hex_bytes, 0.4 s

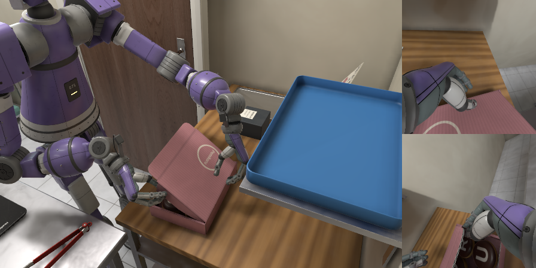R -144 687 603, 92 39 5, -10 35 -93, 2, tips 16 36 125, 21 52 126, 5 55 125, -13 53 122. L 40 687 661, -57 74 -36, -81 -44 38, 29, tips 15 -25 124, 21 -69 125, 4 -69 126, -12 -69 122. Base. Camera 818, -3 62 79, 100 4 0

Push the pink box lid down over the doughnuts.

800800800800800800FFF80080080080080080080080080080080080074783D8DA81382A7ED2E97FF9288028006DF8027FF6DF8028006E8802800800800
